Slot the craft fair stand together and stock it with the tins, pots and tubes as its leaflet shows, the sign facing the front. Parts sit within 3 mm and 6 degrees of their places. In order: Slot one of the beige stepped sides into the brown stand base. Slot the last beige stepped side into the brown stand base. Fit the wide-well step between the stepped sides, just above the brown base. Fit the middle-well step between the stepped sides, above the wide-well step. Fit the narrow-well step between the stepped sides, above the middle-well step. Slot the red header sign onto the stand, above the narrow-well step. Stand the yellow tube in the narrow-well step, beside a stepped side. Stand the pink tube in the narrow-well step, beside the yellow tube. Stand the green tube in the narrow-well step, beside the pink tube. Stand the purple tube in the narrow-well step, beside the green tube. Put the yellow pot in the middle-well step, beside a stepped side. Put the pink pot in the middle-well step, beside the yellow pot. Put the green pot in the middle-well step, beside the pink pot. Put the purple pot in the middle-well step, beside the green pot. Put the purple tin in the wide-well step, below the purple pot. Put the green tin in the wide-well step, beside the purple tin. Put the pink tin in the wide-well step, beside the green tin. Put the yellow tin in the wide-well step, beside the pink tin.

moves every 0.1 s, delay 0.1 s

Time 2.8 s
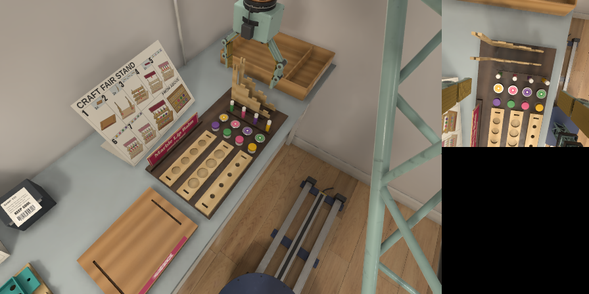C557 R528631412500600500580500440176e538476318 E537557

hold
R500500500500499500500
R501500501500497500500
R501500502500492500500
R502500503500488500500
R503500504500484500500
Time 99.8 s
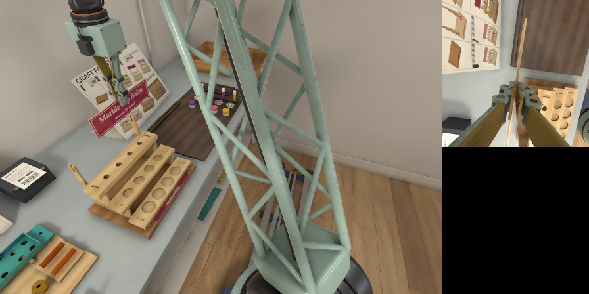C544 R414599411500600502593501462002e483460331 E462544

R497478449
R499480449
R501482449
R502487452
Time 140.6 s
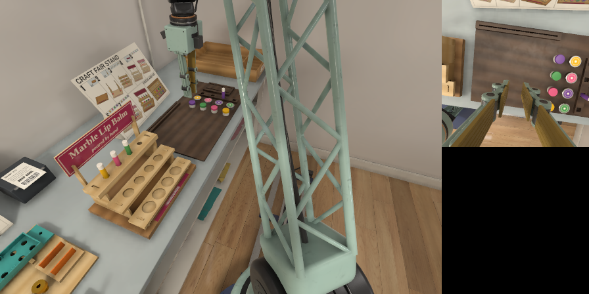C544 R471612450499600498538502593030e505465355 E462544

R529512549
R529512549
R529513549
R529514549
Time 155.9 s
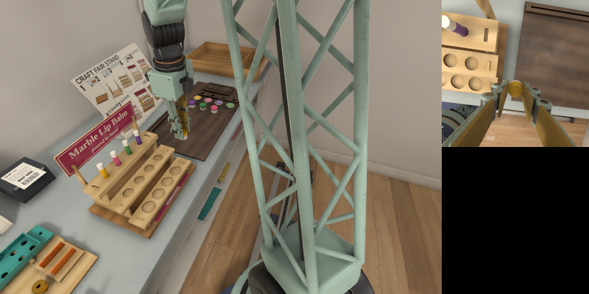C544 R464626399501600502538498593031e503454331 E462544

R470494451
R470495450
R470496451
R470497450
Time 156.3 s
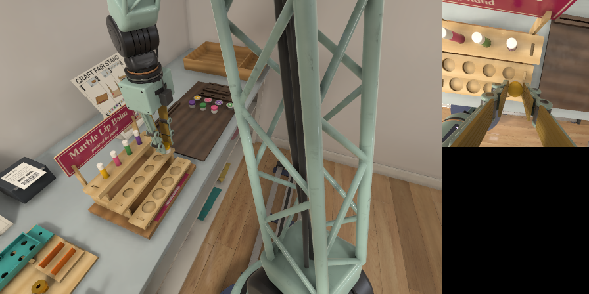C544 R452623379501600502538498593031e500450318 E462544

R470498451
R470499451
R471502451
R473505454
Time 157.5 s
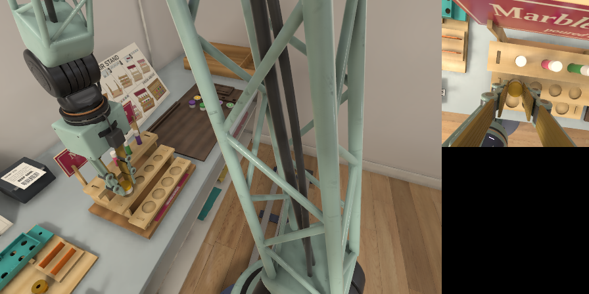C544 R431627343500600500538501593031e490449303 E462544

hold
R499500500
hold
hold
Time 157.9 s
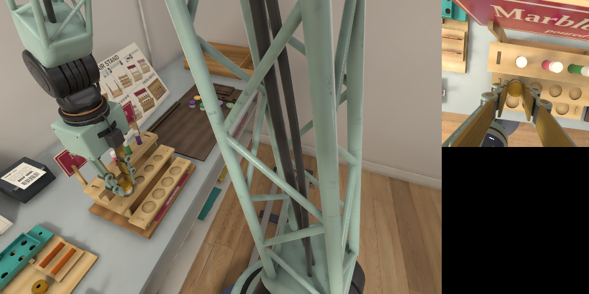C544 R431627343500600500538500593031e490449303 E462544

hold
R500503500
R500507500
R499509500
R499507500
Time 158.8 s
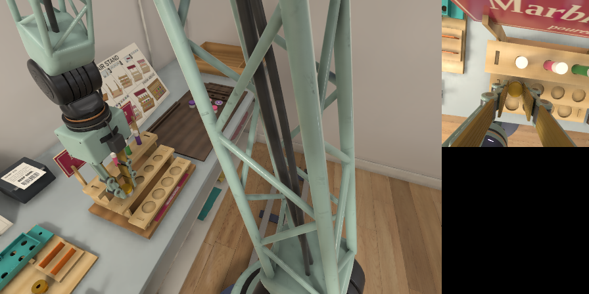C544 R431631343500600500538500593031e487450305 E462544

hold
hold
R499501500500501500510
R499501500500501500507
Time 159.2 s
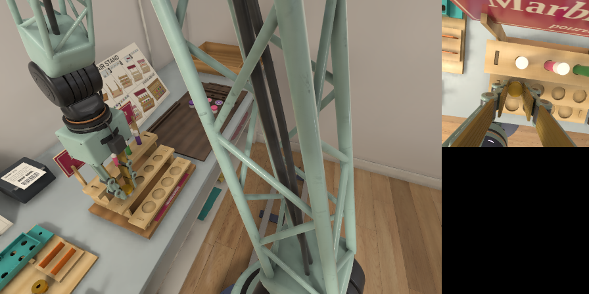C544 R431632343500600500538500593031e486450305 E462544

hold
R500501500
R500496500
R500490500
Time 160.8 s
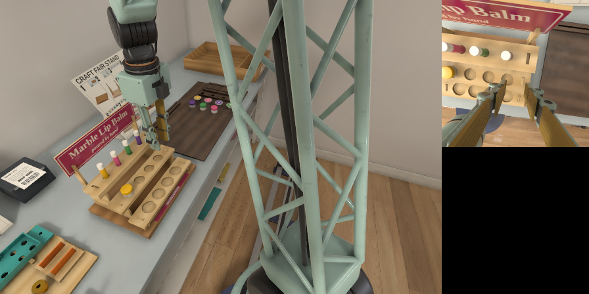C544 R451622387499600497538503592042e499452323 E462544

R524505553
R525505553
R524506553
R525507552502500498503
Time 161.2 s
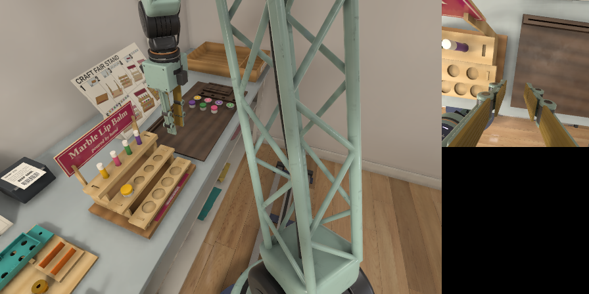C544 R461623409498600498538502593042e502456336 E462544

R524508552
R524508553
R524509553
R525509553
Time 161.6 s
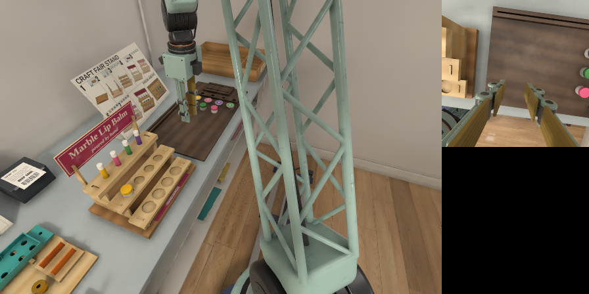C544 R471626430499600498538503593045e504463350 E462544

R525511552
R524511552
R523513552
R524515552
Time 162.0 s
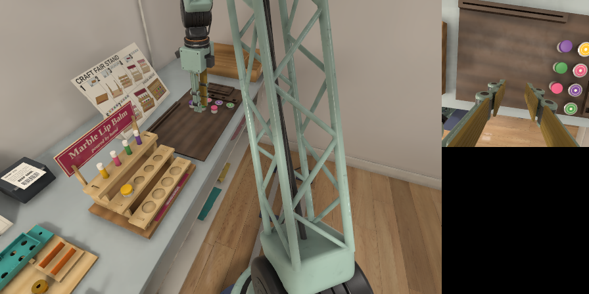C544 R481629452499600498538503593045e508472365 E462544

R523517549
R521519545
R516519534
R509517521
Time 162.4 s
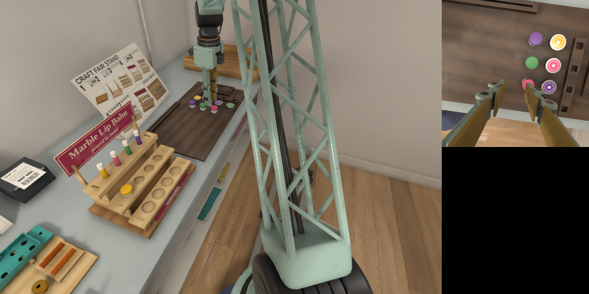C544 R490635472500600497538503592045e511483380 E462544

R504512509
R501506503
hold
hold
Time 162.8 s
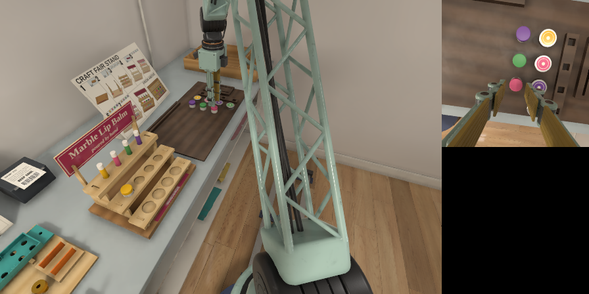C544 R493640477500600499538501593045e512487384 E462544

hold
hold
R501500501
hold
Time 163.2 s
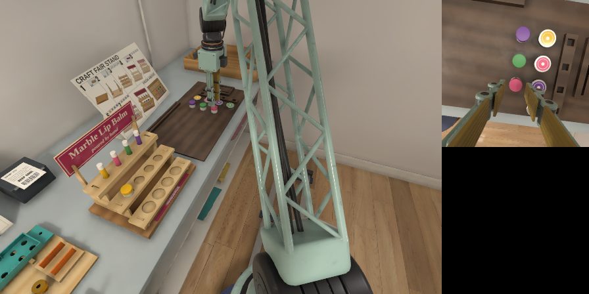C544 R492640477500600500538500593045e512487384 E462544

hold
hold
R500505500
R500510499
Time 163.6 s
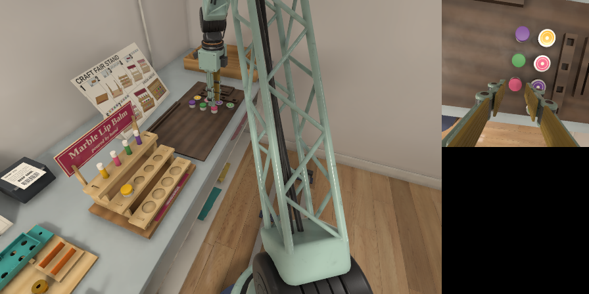C544 R493640478500600500538500593045e512487384 E462544

R500517499
R501519499
R500517500
R500512501
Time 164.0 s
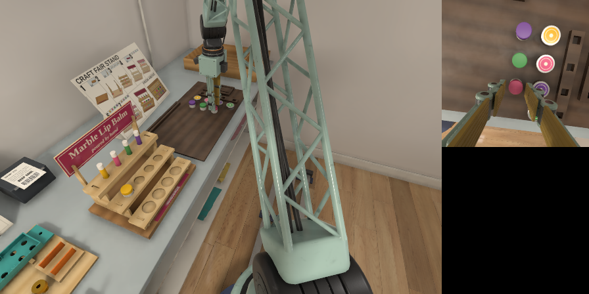C544 R493647477500600499538500593045e511489386 E462544

R500505500
hold
R500499500
R500500501501500500460
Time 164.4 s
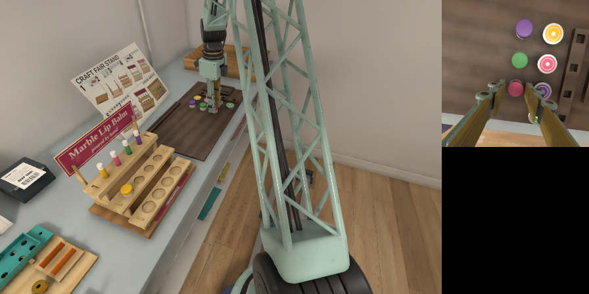C544 R493649477500600500538500593045e511491388 E462544

R500500500500500500460
R500500500500500500460
R500500500500500500467
hold
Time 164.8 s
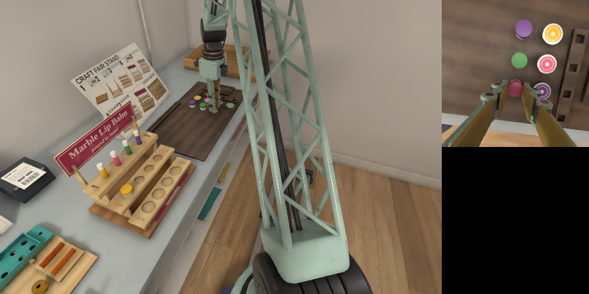C544 R493649477500600500538500593032e511491388 E462544

hold
R500494500
R498487497
R493479486
R487477472
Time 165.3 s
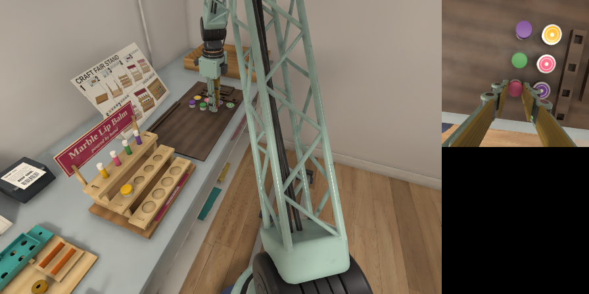C544 R493647477500600500538500593031e511489386 E462544

R482477460
R478479454
R477483451
R477485450
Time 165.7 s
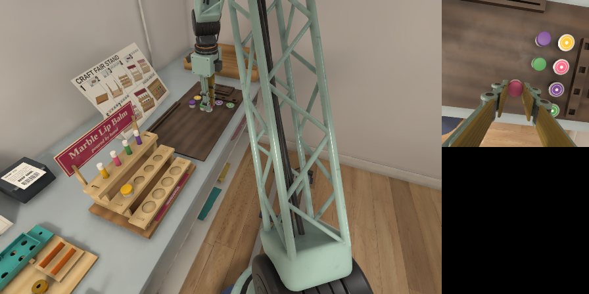C544 R486638463500600502538498592031e509478373 E462544

R477487450
R477487449
R477488449
R477489449
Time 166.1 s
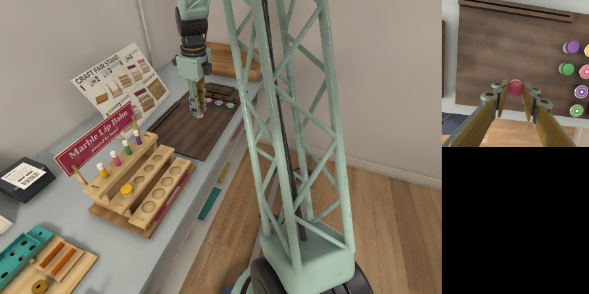C544 R476632442501600502538498592031e505468358 E462544

R476490450
R476490449
R476491449
R476492449
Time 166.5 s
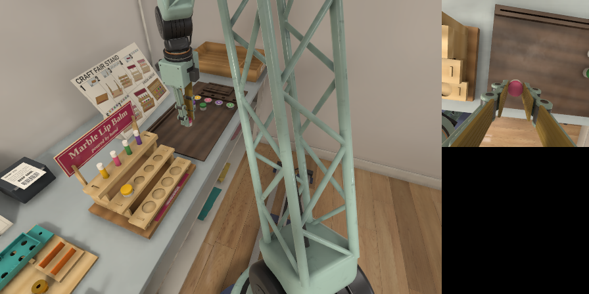C544 R467628421501600502538498593031e502460343 E462544

R476493449
R476493449
R476494448
R476495448
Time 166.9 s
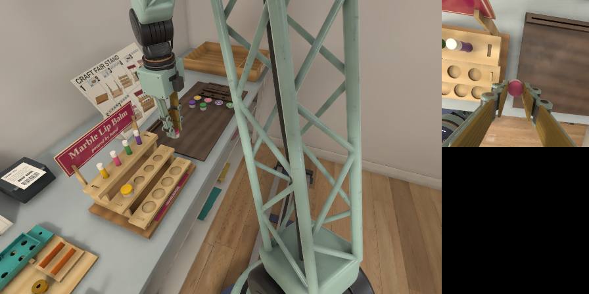C544 R457625400501600502538497593031e499454329 E462544

R475496448
R475497449
R476499448
R476501449
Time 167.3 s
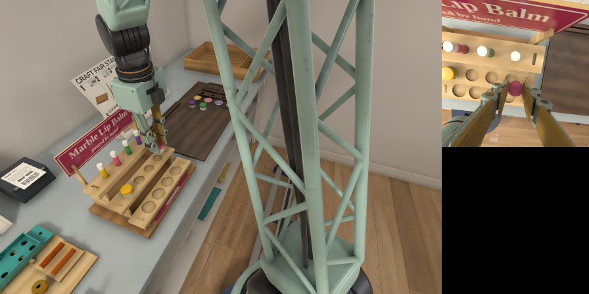C544 R447623379501600503538497592031e497450316 E462544

R477504453
R480508459
R487510472
R493511484
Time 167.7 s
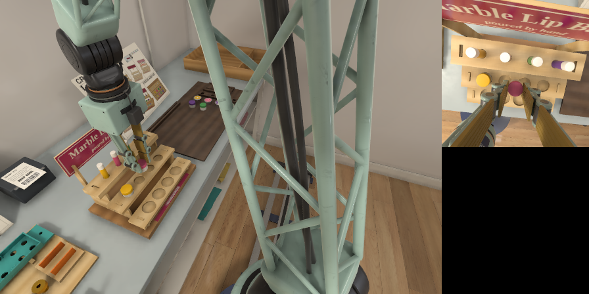C544 R438624359501600502538497592031e494449308 E462544

R497507495
R499503499
hold
hold
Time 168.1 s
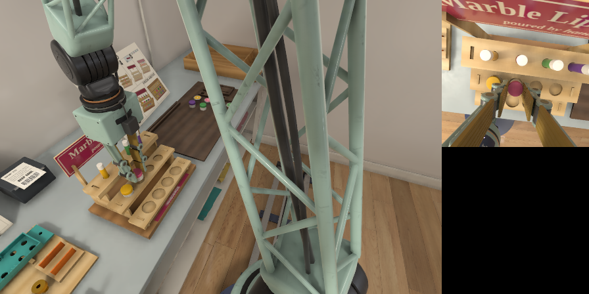C544 R437627355500600500538500593031e492449308 E462544

R500504500
R500507500
R500508500
R500507500
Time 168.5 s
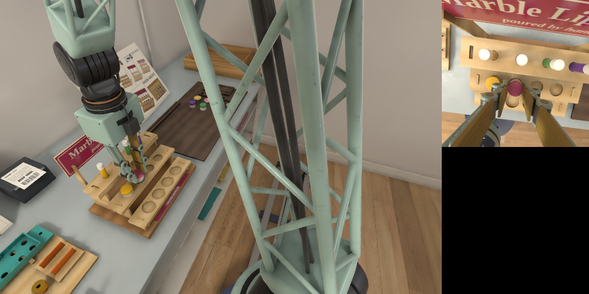C544 R437628355500600500538500593031e491450309 E462544

R500507500
R500507500
R500505500
hold
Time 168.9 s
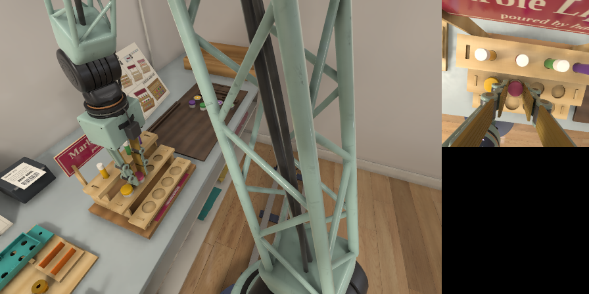C544 R437631355500600500538500593031e489451311 E462544

hold
R500501500500500500510
R500501500500500500507
hold
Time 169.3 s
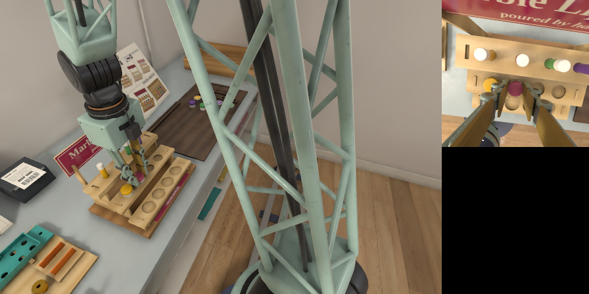C544 R437632355500600500538500593038e489451311 E462544

hold
R500497500
R500490500
R504483506
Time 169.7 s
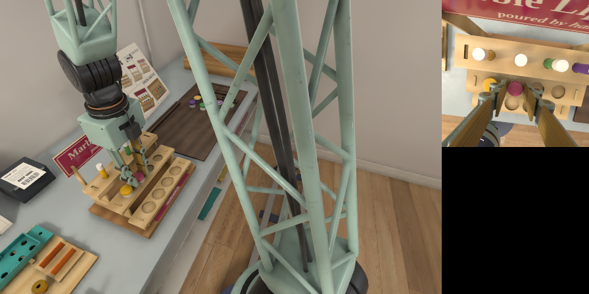C544 R437631355500600500538500593039e489451311 E462544

R511477517
R519479531
R524486542
R528494549
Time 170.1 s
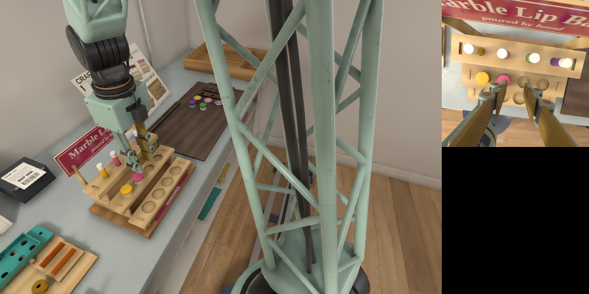C544 R442623364499600500538501593039e496448309 E462544

R528498552
R527499552
R525501553
R525503553502500498503
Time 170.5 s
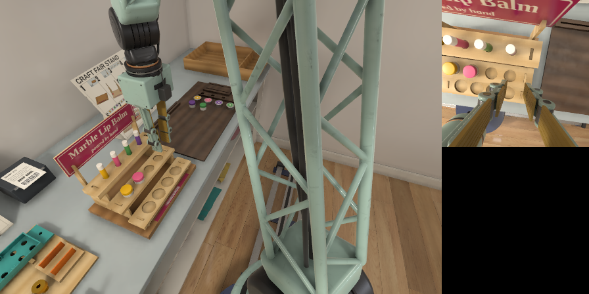C544 R453621385499600498538502593039e500450319 E462544

R524504554
R522504554502500498504
R520505555
R519506555
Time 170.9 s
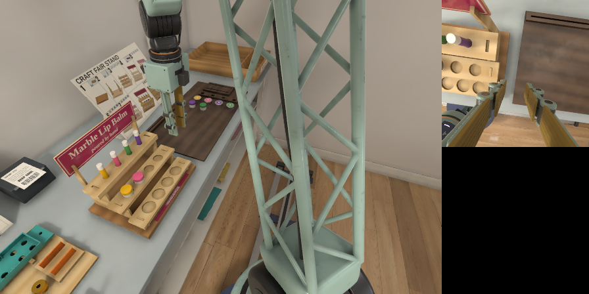C544 R462622407499600498538503593043e502454332 E462544

R518507556
R517507556503500499500
R516508557
R514509557503500499503
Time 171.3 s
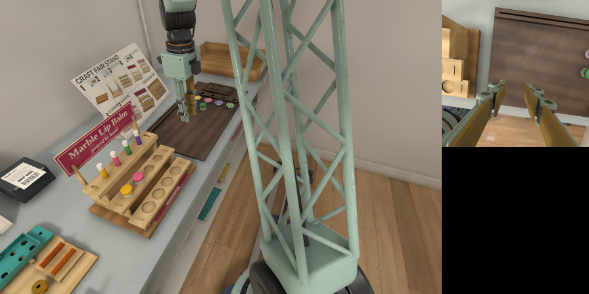C544 R470625429499600498538502593043e503461347 E462544

R513510557
R512511557
R510512557
R509514557
